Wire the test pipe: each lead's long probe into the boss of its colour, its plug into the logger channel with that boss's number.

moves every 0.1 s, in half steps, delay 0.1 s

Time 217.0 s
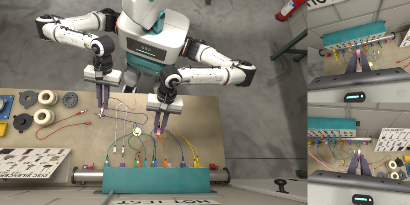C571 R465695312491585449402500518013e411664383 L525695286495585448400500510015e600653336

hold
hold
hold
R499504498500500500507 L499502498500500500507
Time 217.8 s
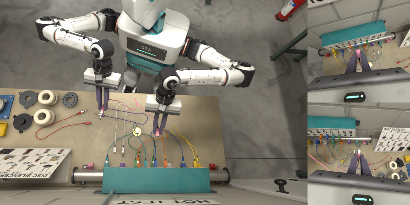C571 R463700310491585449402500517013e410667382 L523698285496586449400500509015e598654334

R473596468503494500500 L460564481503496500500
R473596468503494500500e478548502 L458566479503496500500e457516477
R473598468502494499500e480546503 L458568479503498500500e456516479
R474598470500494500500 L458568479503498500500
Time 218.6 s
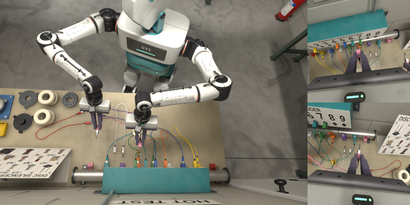C571 R451743297496587451400500508013e401690382 L505727277498588453400500504015e580664324

R473596468500496500500e499538498 L458568479503496500500
R473596468502494499500 L458566479e449532489
R473596468503494500500 L461560482503498500500e453528491
R474594470501494502500 L467552483503498500500e458530492
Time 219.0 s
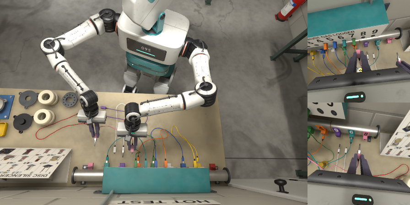C571 R445765290498588452400501505013e401700381 L496743272500590456400500501015e568672321

R476590473500496500500 L474546482e465530494
R478580472500496500500 L480534480501498502500
R485560471500496500500 L488520479
R491540472 L496512478
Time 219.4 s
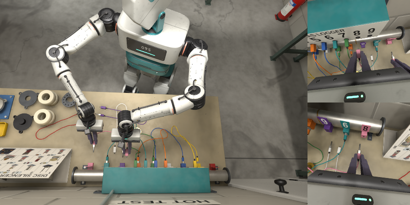C571 R439785283500589453400500501013e404709378 L490752268500590457400500500015e560678319

R495520474 L499504483
R498508478 L499502488
R501502484 L498502491
R501500489 L499500493
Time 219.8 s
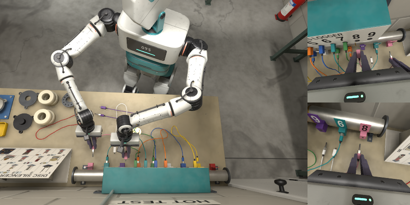C571 R438791277500588453400500500013e408713375 L489754264500591457400500500015e558681319

R501500494
hold
hold
hold
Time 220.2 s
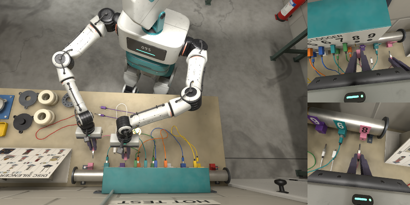C571 R438791276500588453400500500013e409713374 L489754263500590457400500500015e558681319

R495500484500500500490
R491498469501502502500
R494498469
R497500477
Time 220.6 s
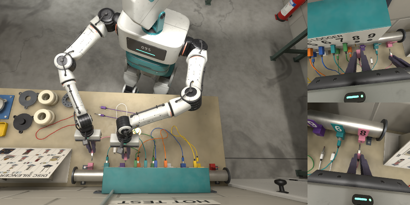C571 R437791272500589454400500501013e411713372 L489754263500590457400500500015e558681319

R498500481
R501500484
R501498489
R500500497
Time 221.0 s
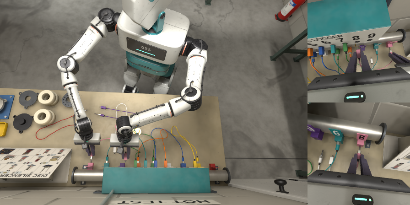C571 R436791268499589454400500501013e415714369 L489754263500590457400500500015e558681319

hold
hold
R500500487
R500500474
R501500469
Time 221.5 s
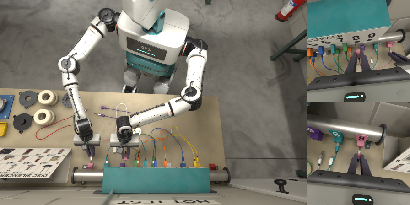C571 R436791266499589454400500501012e418714367 L489754263500590457400500500015e558681319

R500500467
R498498461
R498498458
R500498467 L502504496
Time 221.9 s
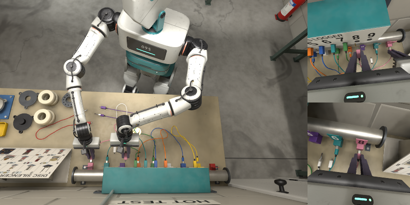C571 R436791263500590457400500501013e424715364 L489754263500590457400500500015e558681319

R499498476 L500502497
hold
hold
hold
R499498473
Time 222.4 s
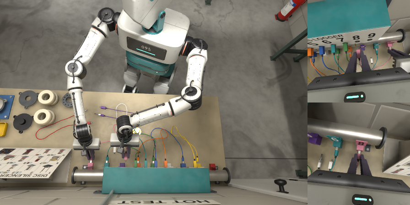C571 R436791263499590457400500501012e425715364 L489754264500590457400500500015e558681319

R498498468
hold
R498498471
R498498481 L499506496
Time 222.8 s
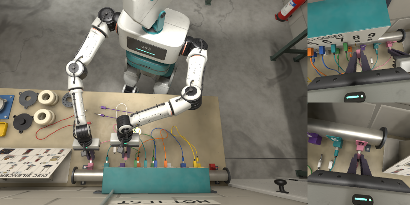C571 R436791263500591458400500501012e425715363 L489754264500590457400500500015e558681319

R499498493
R499498498
R500498503494500499500
hold
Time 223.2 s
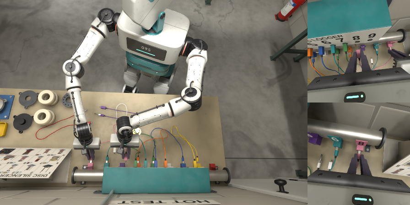C571 R436791263499589454400500501012e422715365 L489755263500590457400500500015e558681319

hold
hold
R500500503500500500517
hold
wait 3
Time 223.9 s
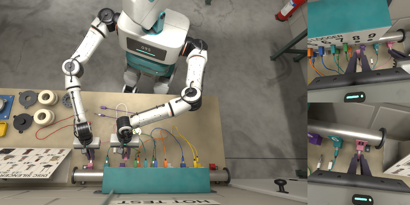C571 R436791263499589454400500501021e421715366 L489754263500590457400500500015e558681319

hold
R499490506
R500474513
R500460523e466470519
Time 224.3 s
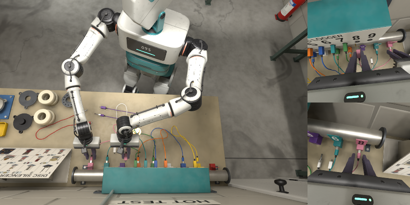C571 R436789264499589454400500501029e418714367 L489754263500590457400500500015e558681319

R500450533
R501450537
R504458538
R505470536
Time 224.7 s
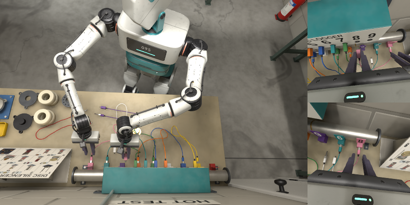C571 R436780270499588453400500501029e412708371 L489754263500590457400500500015e558681319

R503480530
R502490519
hold
R501500502
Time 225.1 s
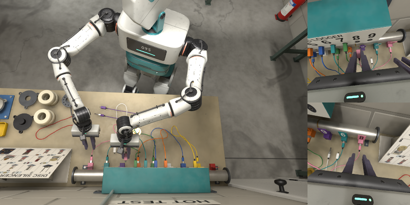C571 R437775277499588453400500501029e407706375 L489754263500590457400500500015e558681319

hold
hold
L499500483499502498490
L500500467
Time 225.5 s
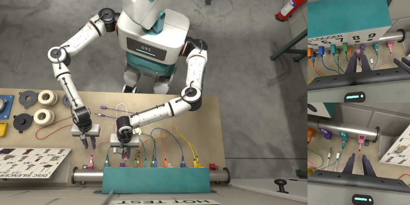C571 R437775277499589454400500501029e407706375 L489754263500590457400500500015e558681319

L501500469
L500500477
L500500480
L504500479
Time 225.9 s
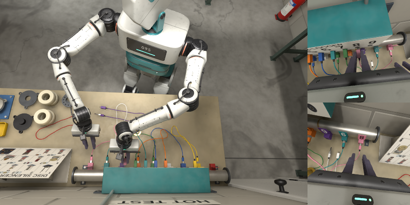C571 R437775277499589454400500501029e407706375 L489754257500591458400500501015e555683319

L502500476
L501500472
L502500473
hold
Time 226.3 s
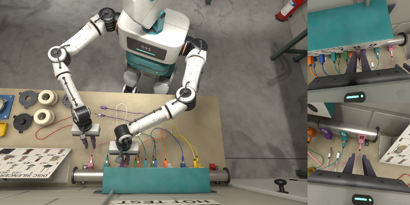C571 R438775277499589454400500501029e407706375 L489754255501591459400501500015e553685319

hold
L503500478
L502500473
hold
L503500475
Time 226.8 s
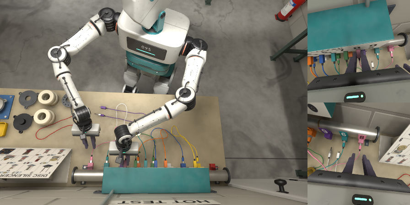C571 R438775277499589453400500501029e407706375 L489754255501591459400501500015e552685320

L502502483
L502502493
L502500499e510488500
L501500502e506488501
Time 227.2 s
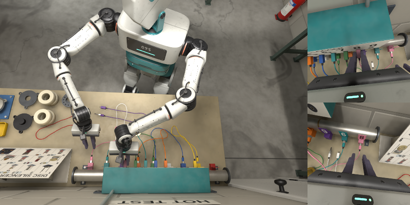C571 R437775277499589454400500501029e407706375 L489754255500591458400501500015e554685319

hold
L501500502
hold
hold
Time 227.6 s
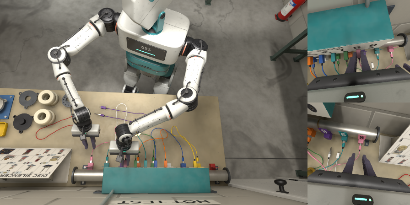C571 R437775277499589454400500501029e407706375 L489754255500590457400500501015e554683319

L502500503500500500514
hold
hold
hold
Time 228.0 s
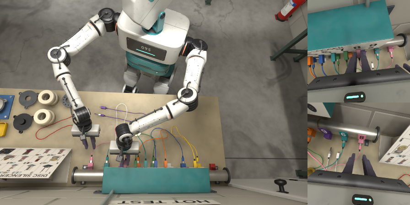C571 R437775277499589454400500501029e407706375 L489754255500590456400500501015e555683319

hold
hold
R496500501 L499488506
R491496505500498500500 L499466516
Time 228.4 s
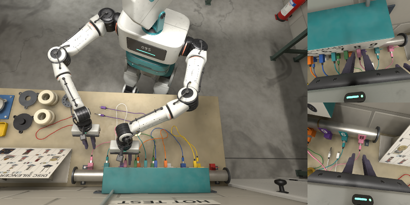C571 R437775277499589454400500501029e406706375 L489754256500590457400500501029e555683319

R486492508500496500500 L498452524
R482490509500494500500 L499450531
R476488511500492500500 L496462534502504499500
R471486515500492500500 L491484535502512499500
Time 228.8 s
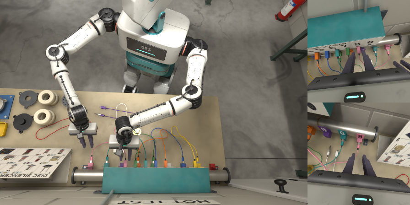C571 R434774279501589454400500497029e404705377 L489744261500590456400500501029e557678320

R469484516500492500500 L485504537500522500500
R465482517500492500500 L479518539498530501500e523494497
R462482519503490500500 L476528544500534500500e522498498
R460482521503490500500e480486526 L476530547500536500500
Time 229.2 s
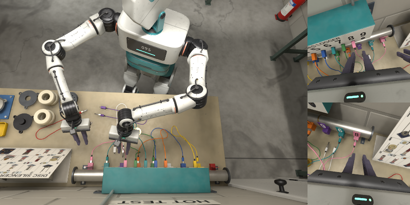C571 R427770282504589454400500491029e400704383 L485746269492590457402500519029e562675320

R462480519500490500500 L477530546500536500500
R462480519500490500500 L477530546500536500500
R462480519501490502500 L476530547500536500500
R459482519501490502500 L476530547498536501500
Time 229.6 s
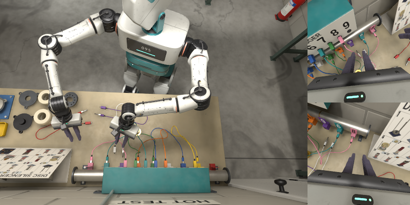C571 R417765288508589455402500482029e394702390 L479753281479590461413501549029e566678318

R460482521502490499500 L474530548500536503500e511508494
R460482521502490499500 L476528547501536502500
R462482519501490502500 L476528547500536500500
R462482519501490502500 L476532547500536500500
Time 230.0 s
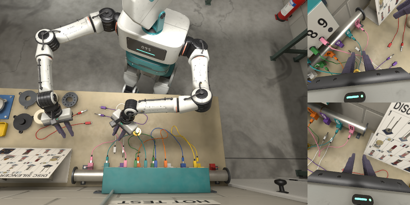C571 R410761292511589457403500475029e392701394 L475759290469589467427500568029e568680318

R461480518500490500500 L476528547498536501500
R460482521502490499500 L476528547498536501500
R460482521501490502500 L476528547501536502500
R462482519501490502500 L476530547501536502500
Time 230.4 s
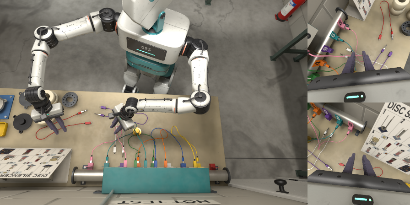C571 R401757296515590458405500468029e390700399 L469765301461589476448501586029e568685316

R462480519500490500500 L476530547500536503500e493518498
R462480519500490500500 L476530547498536501500
R460482521503490500500 L476528547500536500500
R460482521503488500500 L477530546501536502500
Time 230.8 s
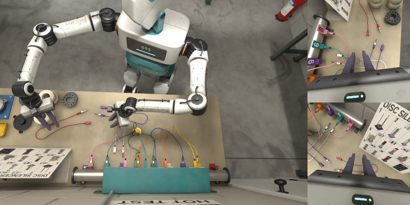C571 R393753301518590460408500460029e389699402 L464772311455588487474501597029e566689316

R462482519501490502500 L476530547501536502500
R462482519501490502500 L476528547500536500500
R463482518500490500500 L477526546498534501500
R467484516500492500500 L477528543500532503500
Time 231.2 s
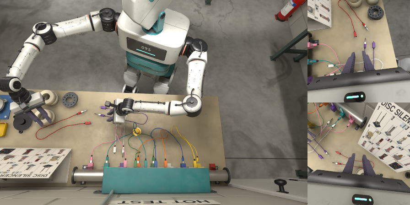C571 R384749305521590462412500452029e388698403 L459778322453588500501500600029e563696316

R471486515501492502500 L476530534501524502500
R473486514501492502500 L474530522500514500500e469520506
R476488511501494502500e502488496 L474526512500508500500e469514506
R479490512500496500500e500484500 L479520506
